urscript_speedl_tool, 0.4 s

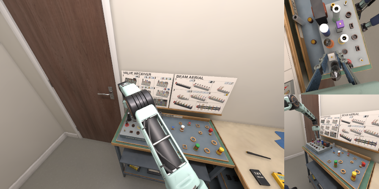R -63 594 581, 24 97 -4, -18 0 -98, 34. Base. Camera 714, 0 55 84, 100 0 0

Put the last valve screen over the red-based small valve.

speedl(in_tool([0.115, -0.015, -0.094, 0.11, 0.05, -0.26]), a=5)
rq_move(193)
set_base([0.000, 0.000, 0.000])
